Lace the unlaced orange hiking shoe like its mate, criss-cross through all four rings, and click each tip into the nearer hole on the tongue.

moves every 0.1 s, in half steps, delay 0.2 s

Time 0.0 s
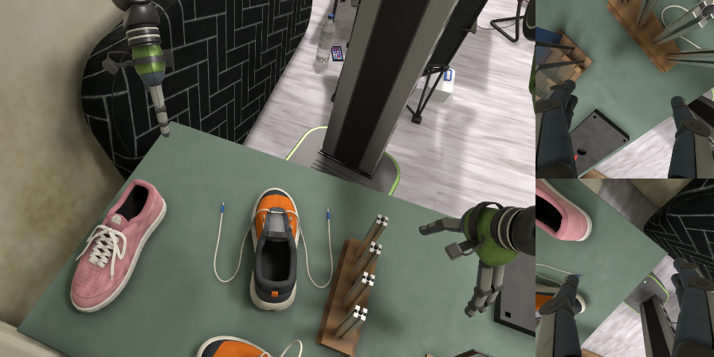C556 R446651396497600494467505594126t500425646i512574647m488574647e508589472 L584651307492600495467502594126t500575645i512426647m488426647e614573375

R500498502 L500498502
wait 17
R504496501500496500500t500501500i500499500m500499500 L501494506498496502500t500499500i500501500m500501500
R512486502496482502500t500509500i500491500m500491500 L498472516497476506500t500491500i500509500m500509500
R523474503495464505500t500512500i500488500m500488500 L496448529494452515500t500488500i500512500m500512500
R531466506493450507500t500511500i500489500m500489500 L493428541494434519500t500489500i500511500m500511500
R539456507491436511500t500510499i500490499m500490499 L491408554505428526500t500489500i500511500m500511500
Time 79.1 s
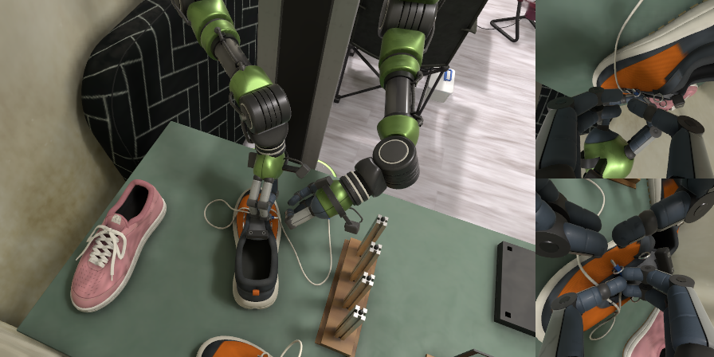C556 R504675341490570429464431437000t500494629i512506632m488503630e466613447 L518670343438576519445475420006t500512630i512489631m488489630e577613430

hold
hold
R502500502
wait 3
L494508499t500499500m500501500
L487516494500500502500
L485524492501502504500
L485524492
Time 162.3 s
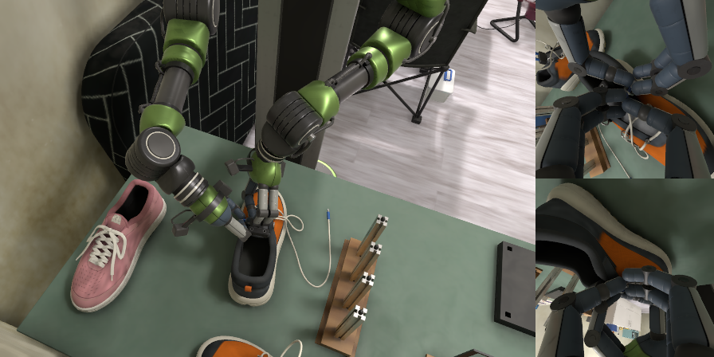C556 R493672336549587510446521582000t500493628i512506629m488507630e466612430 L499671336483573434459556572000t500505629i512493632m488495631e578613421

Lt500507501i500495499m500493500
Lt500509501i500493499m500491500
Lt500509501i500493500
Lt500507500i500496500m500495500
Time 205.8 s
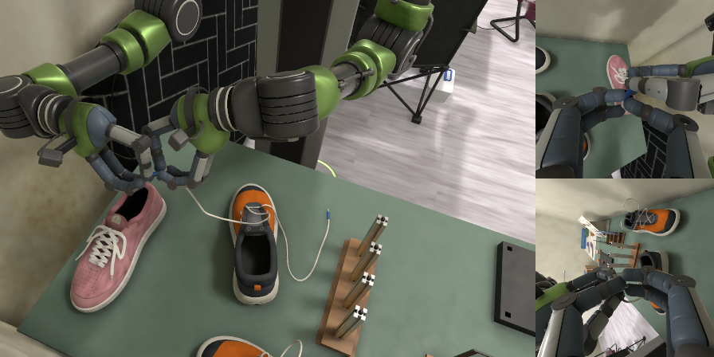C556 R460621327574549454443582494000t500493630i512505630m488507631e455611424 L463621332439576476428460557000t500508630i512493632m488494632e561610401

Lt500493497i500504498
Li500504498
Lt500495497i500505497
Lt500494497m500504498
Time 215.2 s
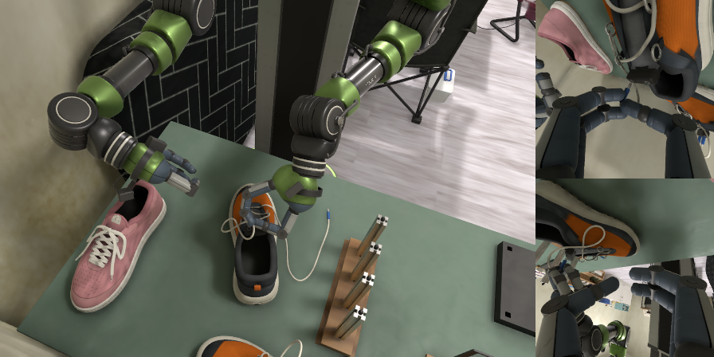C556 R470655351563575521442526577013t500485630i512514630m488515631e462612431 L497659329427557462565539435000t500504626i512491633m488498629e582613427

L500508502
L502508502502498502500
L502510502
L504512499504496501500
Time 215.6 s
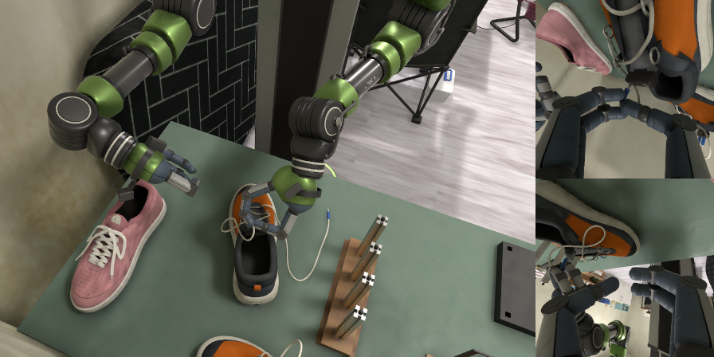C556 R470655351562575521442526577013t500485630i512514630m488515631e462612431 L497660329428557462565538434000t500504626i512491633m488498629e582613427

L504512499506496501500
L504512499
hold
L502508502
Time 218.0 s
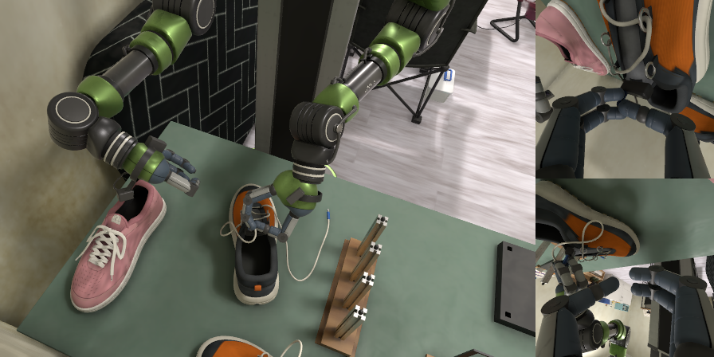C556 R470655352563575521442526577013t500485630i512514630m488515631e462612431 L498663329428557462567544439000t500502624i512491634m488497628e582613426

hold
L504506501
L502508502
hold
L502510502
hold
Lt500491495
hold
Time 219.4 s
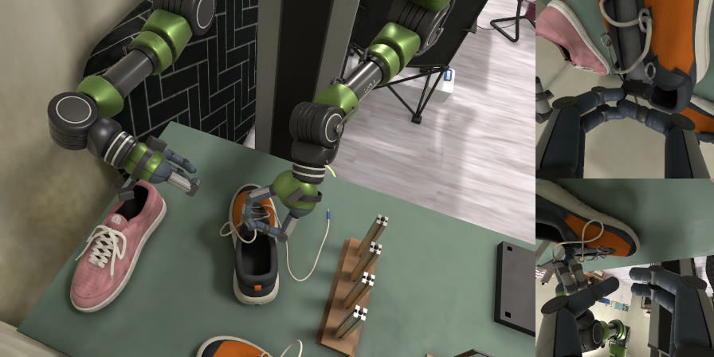C556 R470655352562575521442526577013t500485630i512514630m488515631e462612431 L498663329428557462567544439000t500501625i512491634m488497628e582613426

hold
hold
hold
hold
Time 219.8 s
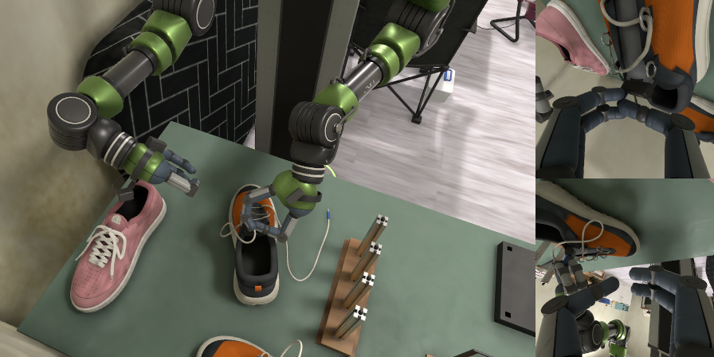C556 R470655351562575521442526577013t500485630i512514630m488515631e462612431 L498663329428558462567543440000t500502625i512491634m488497629e582613426

hold
Li500516488
Lt500494496i500513490m500507496
Lt500504501i500503494m500498500
Lt500513504i500495496m500489502
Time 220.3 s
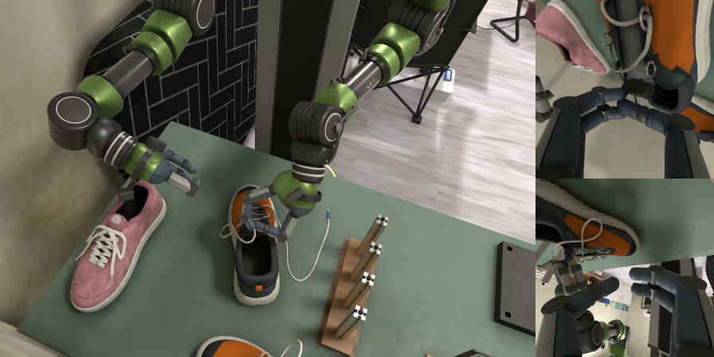C556 R470655351563575521442526577013t500485630i512514630m488515631e462612431 L498663329428558462567543440000t500502625i512491634m488497629e582613426

Lt500516505i500492497m500487502
L502500504t500516505i500491498m500486502
Lt500509502i500494499m500489501
Lt500502500i500498500m500492500
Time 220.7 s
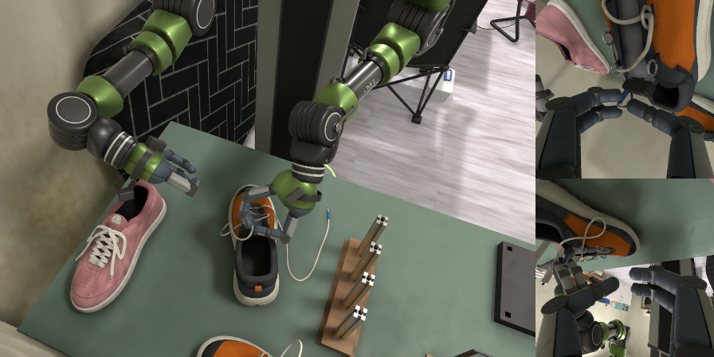C556 R470655352563575521442526577013t500485630i512514630m488515631e462612431 L497662329428558462567543439009t500514629i512487631m488488630e582613426

Lm500499500
Lm500503500
hold
hold
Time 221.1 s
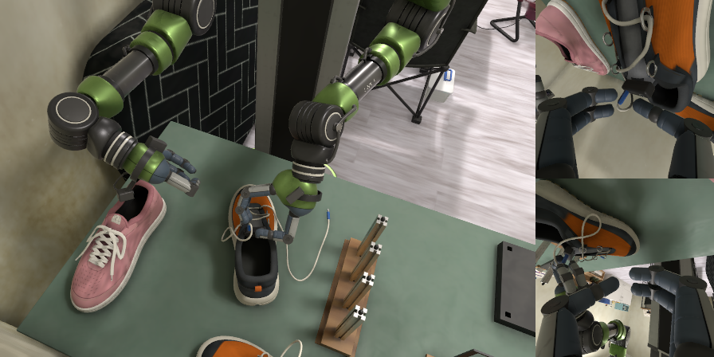C556 R470655351563575521442526577013t500485630i512514630m488515631e462612431 L498662329428558462567543440020t500519630i512483631m488480631e582613426

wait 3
L506494503
L513488508
L520482512
L524478515
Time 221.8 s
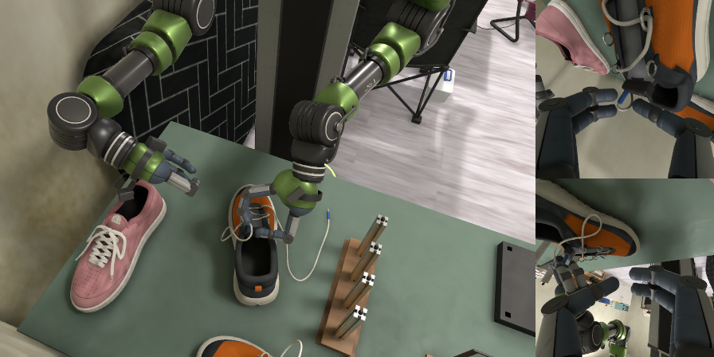C556 R470655351563575521442526577013t500485630i512514630m488515631e462612431 L498662329428558462567543439018t500518630i512483631m488483631e582613426

L526470517
L531462518
L535456520
L535454520
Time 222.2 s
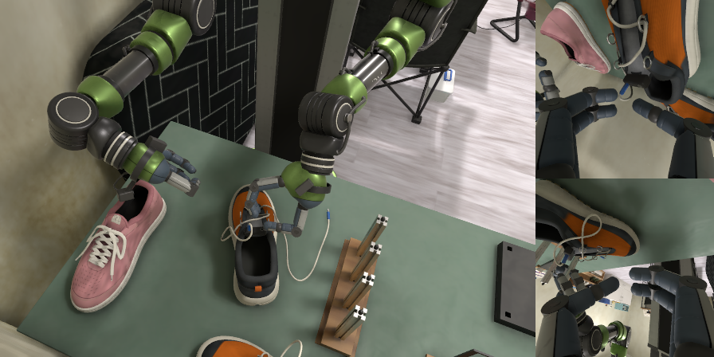C556 R470655352563575521442526577013t500485630i512514630m488515631e462612431 L502658331428558462567543440018t500518630i512483631m488483631e584612430

L528464517
hold
L507492505
hold
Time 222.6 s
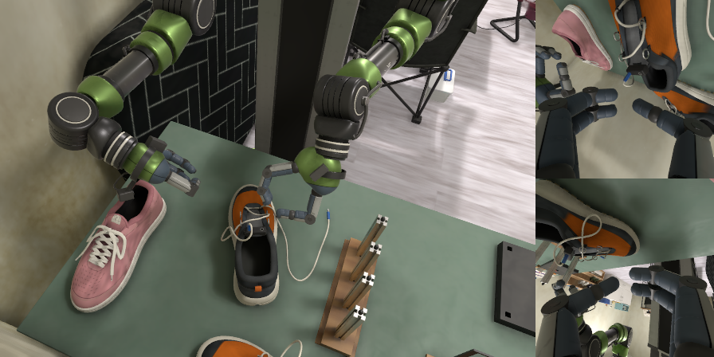C556 R470655352563575521442526577013t500485630i512514630m488515631e462612431 L507651334428558462567543440018t500518630i512483631m488483631e587611435

hold
R500496502 L500496502
R500486502e500486500 L500486502e500488500
R501470504e500470500 L500470502e500472500
R501458504e500456500 L500458502e498458500
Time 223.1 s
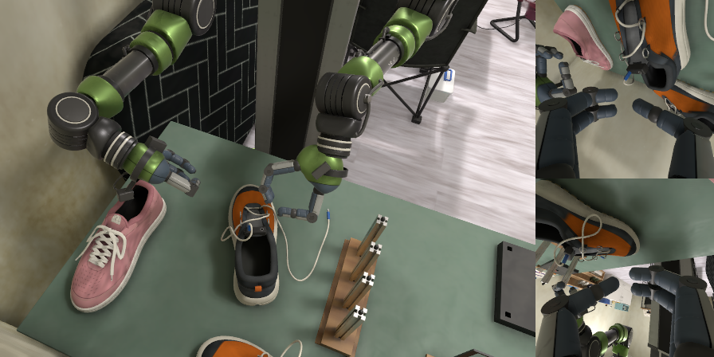C556 R470655351562575521442526577013t500485630i512514630m488515631e462612431 L508651334428558462567543440018t500518630i512483631m488483631e588611435

R502458502e500456500 L500458502e498458500
R502472502e500470498 L500472502e498470500
hold
hold
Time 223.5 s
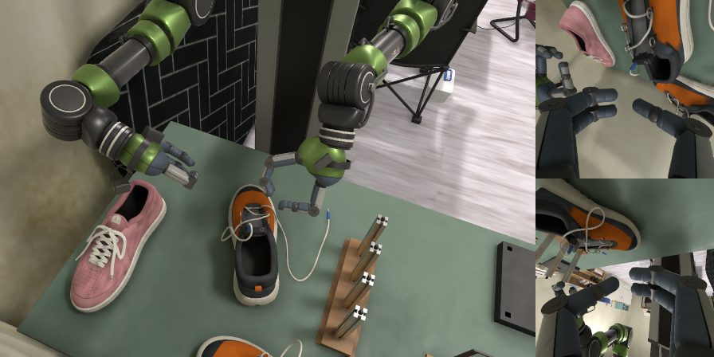C556 R470648352562575521442526577013t500485630i512514630m488515631e462607432 L508644334428558462567543439018t500518630i512483631m488483631e588605435

hold
R517526492t500502500i500499500m500498500 L527502523517492494500t500501500i500499500m500499500
R532554484t500502499m500499500 L554506544534482486500
R545578476t500504498i500497499m500497499 L572510559546472478500
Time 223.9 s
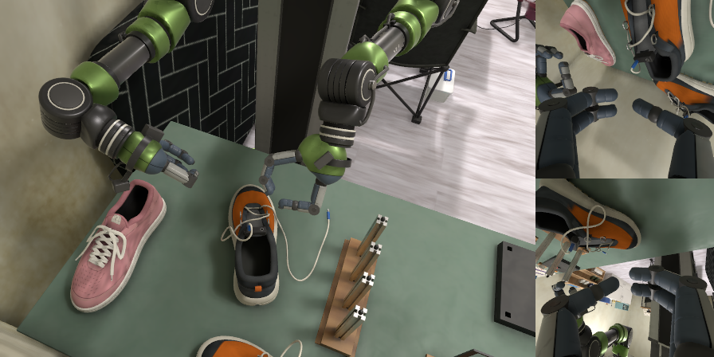C556 R470648351562575521442526577013t500485630i512514630m488515631e462605431 L508643334428558462567543440018t500518630i512483631m488483631e588603435

R549582474t500501500i500499500m500499500 L576514561549468476500m500499500
R551584471t500502499i500498499m500498499 L574524557549466474500
R547580474t500500501i500500501m500499500 L571536549547466474500
R534556482t500502499i500498499m500498499 L565548538545464472500
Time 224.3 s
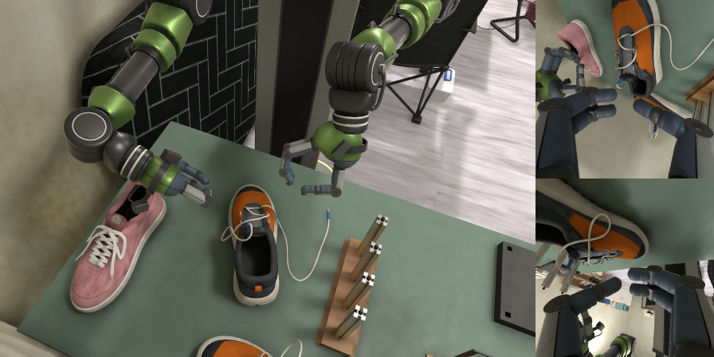C556 R478661347563575522442526577008t500487629i512512630m488512630e462604428 L519646343441574468580547463020t500519630i512482631m488482631e589603437

Rt500500501i500500501m500500501 L560562529543462470500
R506508499t500502499i500498499m500498500 L555572519540460469500
Rt500499501i500500501m500500501 L552582514538458467500
L550586510534458467500
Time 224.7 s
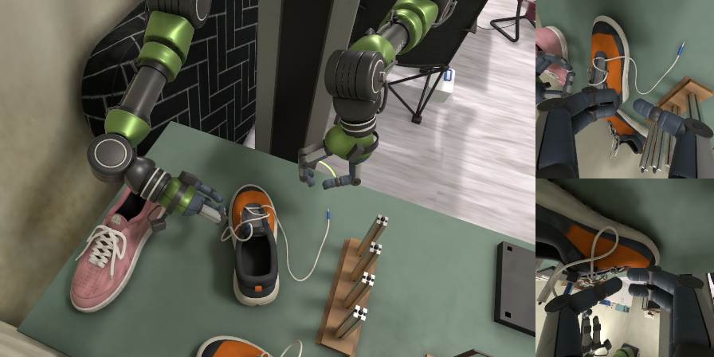C556 R483670344563575521442526577006t500488629i512511630m488511630e462604424 L531655349460589479592539493020t500519630i512482631m488482631e586604434

Rt500499501 L547588508530458468500
L547588508522460471500
L545588508517462474500
L535584508515470476500
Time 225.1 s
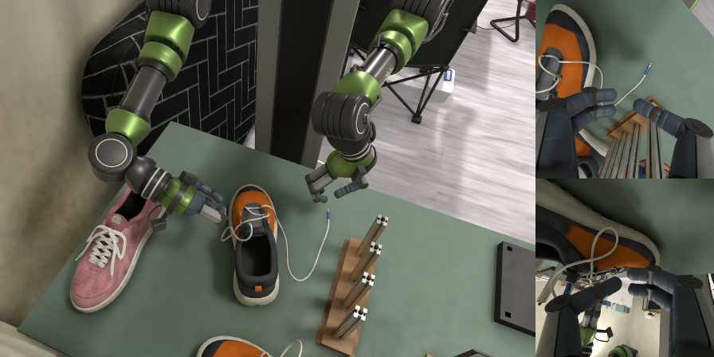C556 R483670344562575521442526578006t500488630i512511631m488511631e462604424 L540670351482598490595520523020t500519630i512482631m488482631e580605426

L525578505514478480500
L512574502512486484500
L506568501509492491500
L502546502
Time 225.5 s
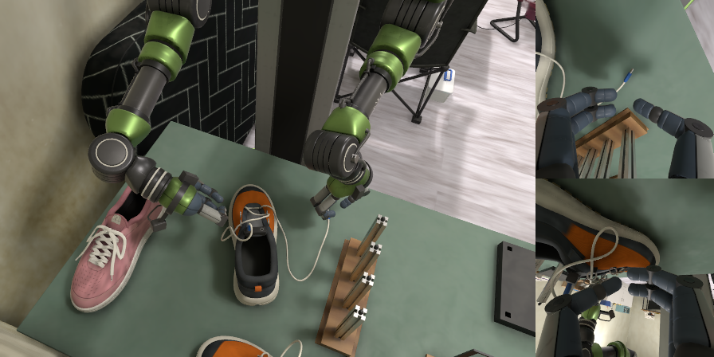C556 R483670344562575521442526577006t500488630i512511631m488511631e462604424 L546685352496600497592505540020t500519630i512482631m488482631e576606419

L500522502502498498500
L500506502
hold
hold
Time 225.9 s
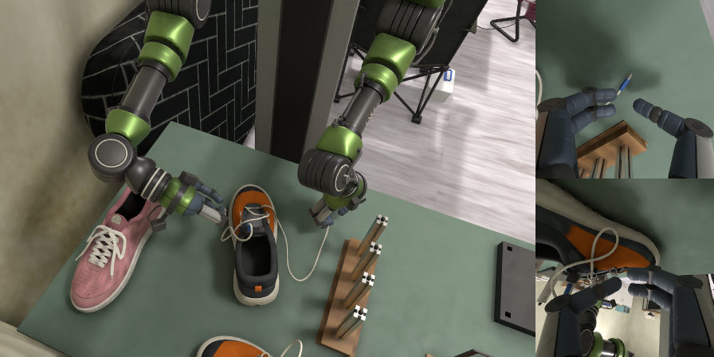C556 R483670344562575521442526578006t500488630i512511631m488511631e462604424 L546692352500600500591500542020t500519630i512482631m488482631e572606414

hold
L494512501500506500500t500501500i500498500m500498500
L490526499500512500500
L490532499500512500500m500499500
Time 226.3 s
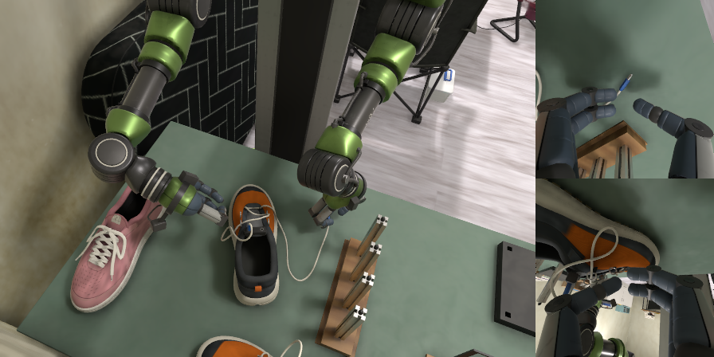C556 R483670344563575521442526577006t500488630i512511631m488511631e462604424 L546693352500600500591500542020t500519630i512482631m488482631e572606413

L494528501t500501500
hold
L500506502
hold
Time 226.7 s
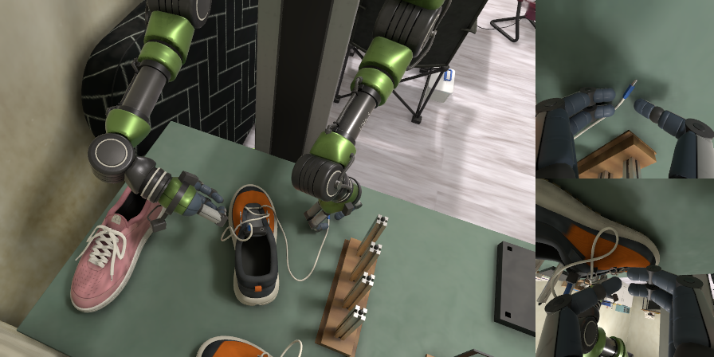C556 R483670344563575521442526577006t500488630i512511631m488511631e462604424 L545698352500600500593500537023t500520630i512480631m488481631e571605411

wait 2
Lt500496501i500505500m500505500
hold
Lt500496501i500505500m500505500
Lt500495500i500505500m500505500
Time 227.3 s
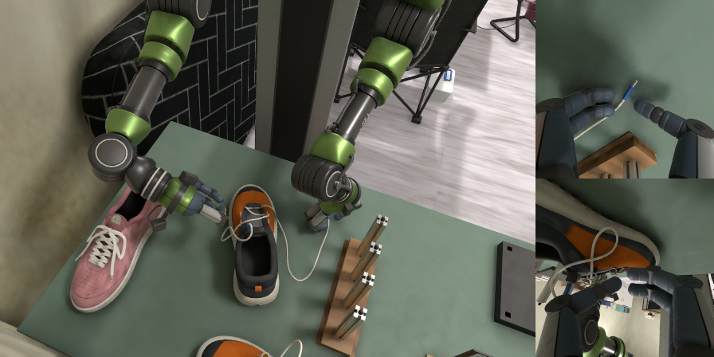C556 R483670344563575521442526577006t500488630i512511631m488511631e462604424 L545698352500600500593500537022t500520629i512481631m488481631e570605411

Lt500495500i500505500m500505500
Lt500495500i500505500m500505500
L500502502t500496501i500505500m500505500
Lt500496501i500505500m500505500
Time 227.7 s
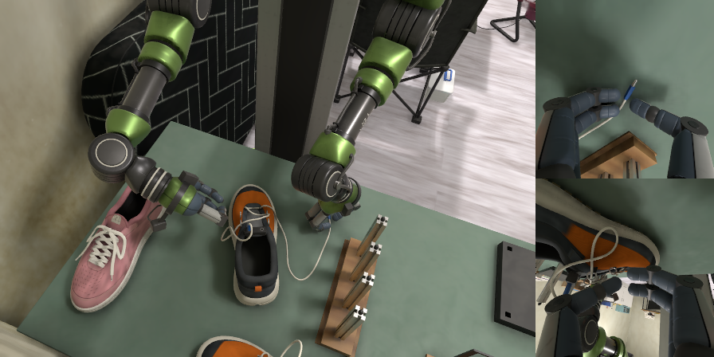C556 R483670344563575521442526577006t500488630i512511631m488511631e462604424 L545698352500600500593500537009t500514629i512487631m488487631e570605411

Lt500496501i500505500m500505500
Lt500496501i500505500m500505500
Lt500496501i500505500m500506500
Lt500496501i500500499m500506500
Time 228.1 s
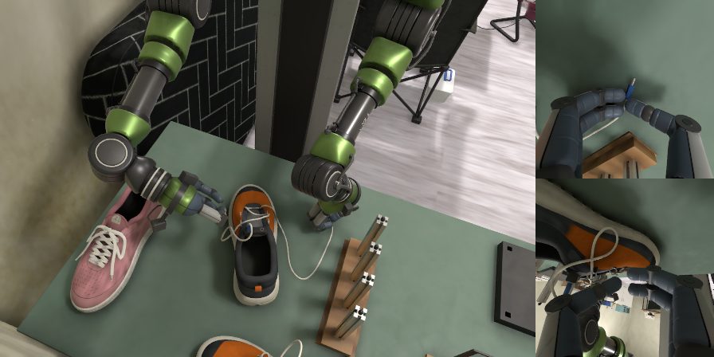C556 R483670344563575521442526577006t500488630i512511631m488511631e462604424 L545698352500600500593500537000t500508629i512493631m488493631e570605411

Lt500499499i500502498m500502498
Lt500496497i500505497m500503497
Lt500496497m500504497
Lm500504498
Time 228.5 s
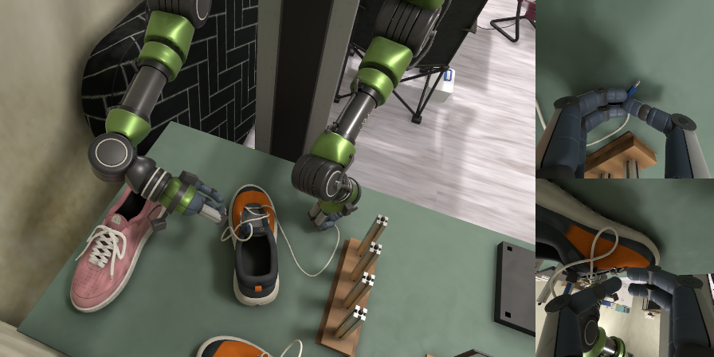C556 R483670344563575521442526577006t500488630i512511631m488511631e462604424 L545698352500600500593500537000t500505630i512494631m488497632e570605411

hold
hold
L502492502
L502484502
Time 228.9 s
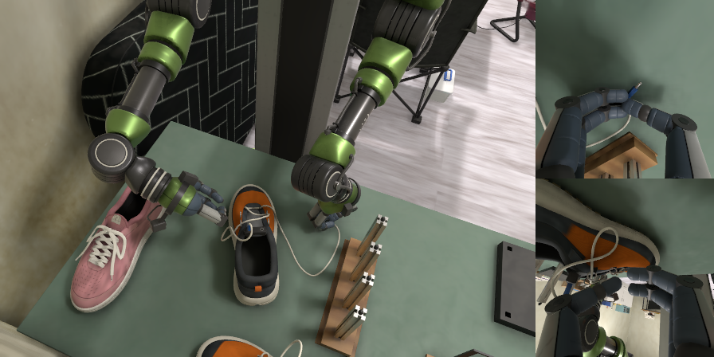C556 R483670344563575521443526577006t500488630i512511631m488511631e462604424 L544698352500600500593500537000t500505628i512495631m488497631e570605411

L500476502
L500474502t500497499i500504498m500502499
L500480502t500498500i500503499
hold
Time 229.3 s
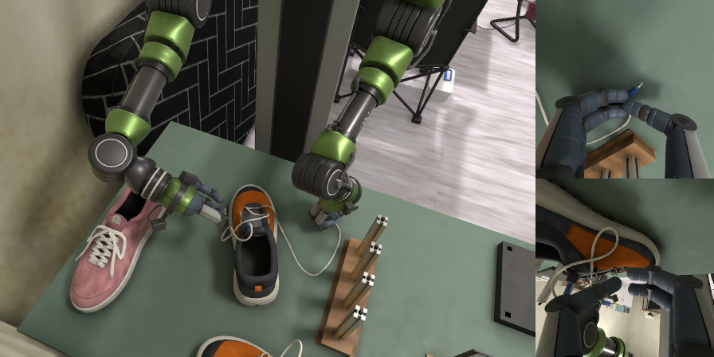C556 R483670344563575521443526578006t500488630i512511631m488511631e462604424 L545696352500600500593500537000t500505629i512495631m488497631e571605412

hold
hold
L485478510486480500500
L470458518472458502500
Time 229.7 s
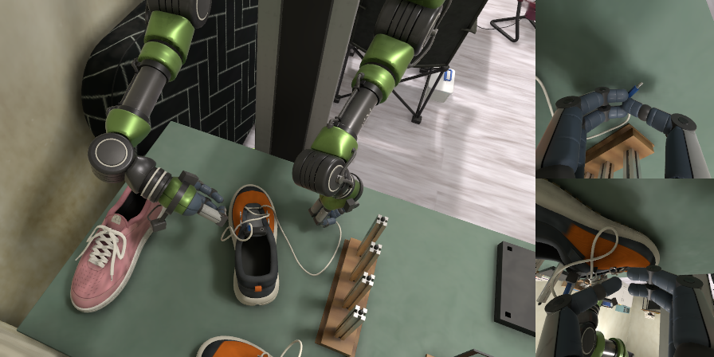C556 R483670344563575521442526577006t500488630i512511631m488511631e462604424 L545694352500600500593500537000t500505629i512495632m488497631e571606413

L459444525460444505500
L457440528455438510500
L457438528455436512500t500497498
L457438526457432514500i500504497
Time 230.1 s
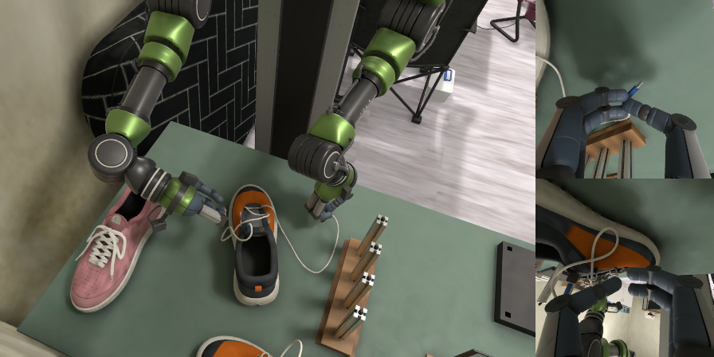C556 R483670344563575521442526578006t500488630i512511631m488511631e462604424 L541690353500600490587505550000t500505630i512495632m488497631e575606418

L454438522463432513500t500496498m500503498
L454442520467432510500
L450446517471434508500t500496498
L449452511472436506500i500505497
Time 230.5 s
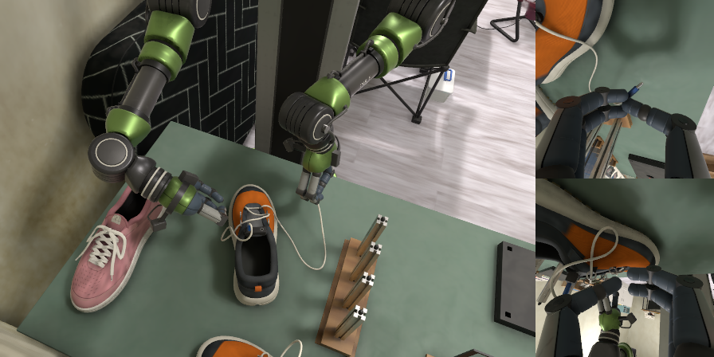C556 R483670344563575521442526577006t500488630i512511631m488511631e462604424 L533678357504593463558529577000t500505629i512495632m488497631e581605424

L444458503473438508500t500497498i500504497
L441466495469442510500t500498499i500503498m500502499
L438476486464444515500
L435484480458446519500
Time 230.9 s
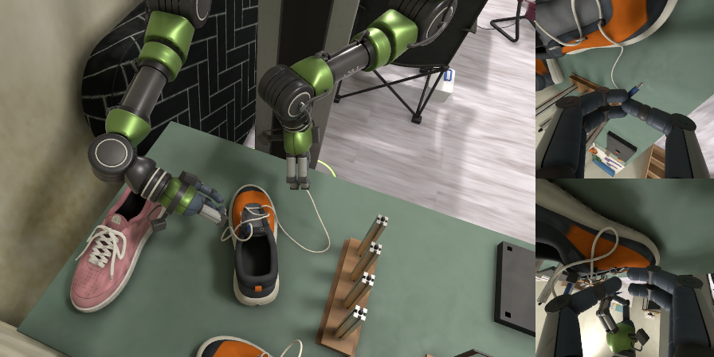C556 R483670344563575521442526577006t500488630i512511631m488511631e462604424 L524669359517585451524545586000t500505629i512495632m488497631e580606422

L432490474453450524500
L432494472453452526500
L440502469457460526500i500504498
L448512470465470523500t500497498m500503498
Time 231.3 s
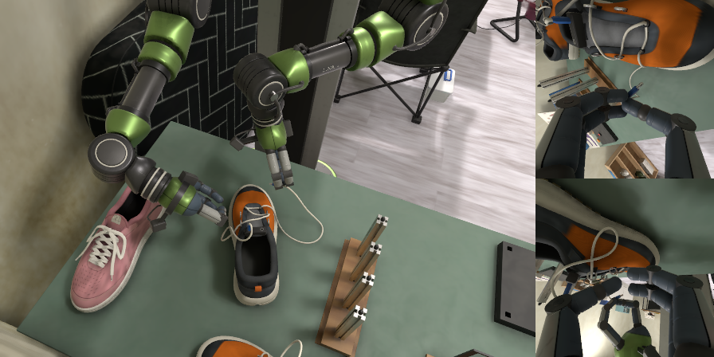C556 R483670344563575521442526577006t500488630i512511631m488511631e462604424 L513666355527574439492565576000t500505629i512495632m488497631e574606418

L464528470478482515500
L478536471t500496498i500505497
L490532469
L496520468
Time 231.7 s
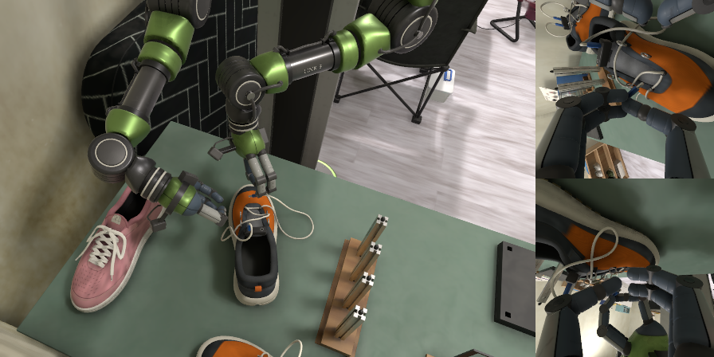C556 R483670344563575521442526577006t500488630i512511631m488511631e462604424 L504667350532564430470577556000t500505629i512495632m488497631e569605416

L501510478t500497498i500504497
Lt500498499i500503498m500502499
hold
hold
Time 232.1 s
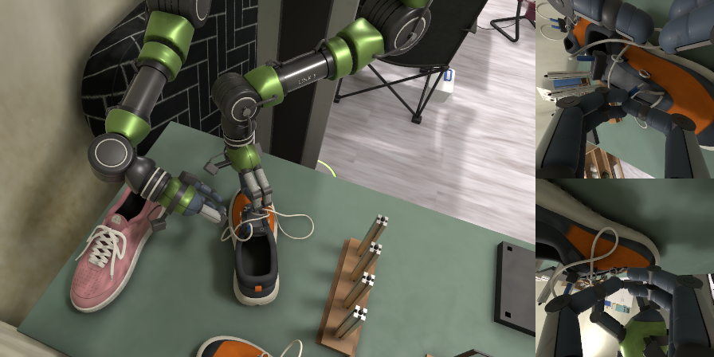C556 R483670344563575521443526577006t500488630i512511631m488511631e462604424 L502672344532563429468577555000t500505629i512495632m488497631e565605413

hold
L500500498497494506500
L496504497493488511500
L494506497494488515500
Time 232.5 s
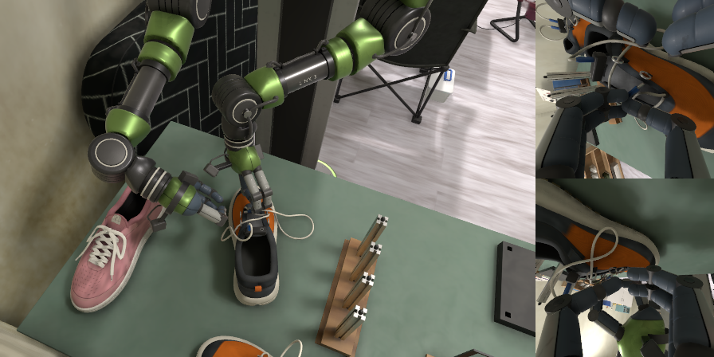C556 R483670344563575521443526577006t500488630i512511631m488511631e462604424 L502672344532563429468577555000t500505629i512495632m488497631e565605413

L492508499498492514500
L492508501500498518500
L492506501503500520500
L494504501
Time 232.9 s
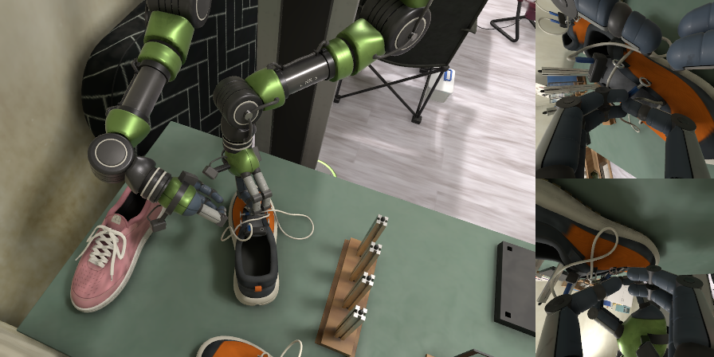C556 R483670344563575521443526577006t500488630i512511631m488511631e462604424 L501673343531564430459576551000t500505629i512495632m488497631e565605413

L498502502501500508500
hold
hold
hold
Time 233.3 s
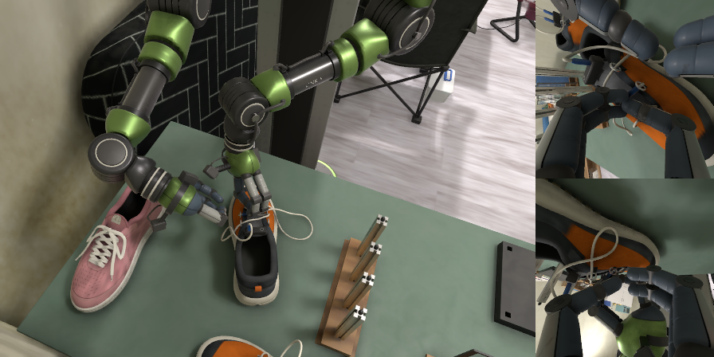C556 R483670344563575521443526577006t500488630i512511631m488511631e462604424 L500674343526567430453572552000t500505629i512495632m488497631e567605414

L496500502499500506500
L492502503500498512500
L490504501500498514500
L490504501500498514500
L488502502500500512500
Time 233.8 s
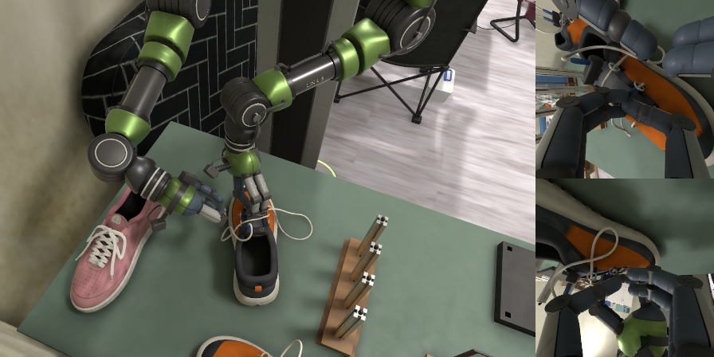C556 R483670344563575521443526577006t500488630i512511631m488511631e462604424 L499674343524568430451570551000t500505629i512495632m488497631e568605415

L488502502
L492500501501500506500
hold
hold
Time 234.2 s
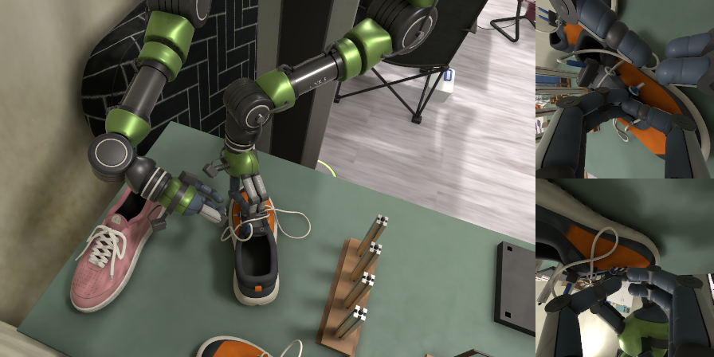C556 R483670344563575521443526577006t500488630i512511631m488511631e462604424 L497675343520569431445567551000t500505629i512495632m488497631e569605415

hold
R506508499498502500500t500501500i500499500m500499500
R512518496498504500500 L500500502
R515524494498506500500
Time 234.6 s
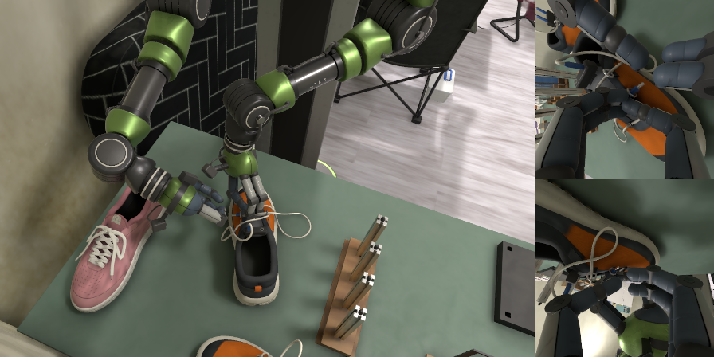C556 R483670344563575521443526578006t500488630i512511631m488511631e462604424 L496675343519570431444566551000t500505629i512495632m488497631e569605415

R517526494496508501500
R517524494
R518522496496506501500
R516516498
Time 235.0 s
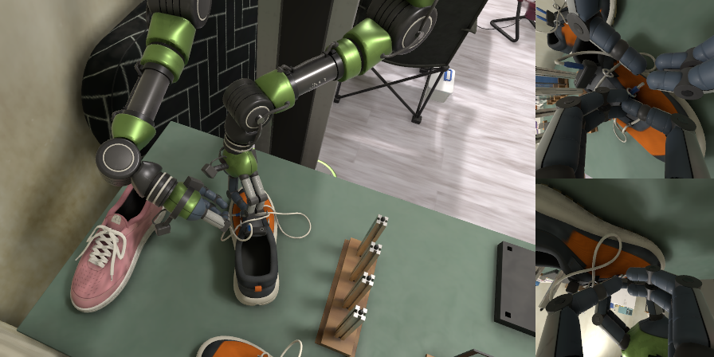C556 R485674343563576518445527579005t500489630i512511631m488510631e462604424 L496675343519570431444566551000t500505629i512495632m488497631e569605415

R516510502
R517506504
R516504502
hold
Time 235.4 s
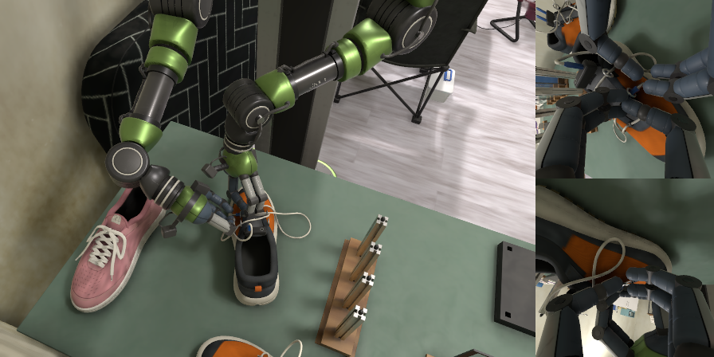C556 R488677342563576515447528580005t500489630i512510631m488510631e463604424 L496675343519570431444566551000t500505629i512495632m488497631e569605415

hold
R502500502
hold
hold
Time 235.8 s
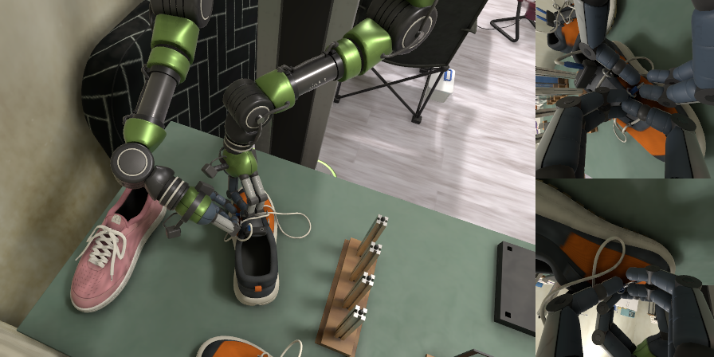C556 R489677342563576515447528580004t500489630i512510631m488510631e463604424 L496675343519570431444566551000t500505629i512495632m488497631e569605415

hold
Rt500503500i500497500m500497500
Rt500505500i500495500m500495500
Rt500505500i500495500m500495500
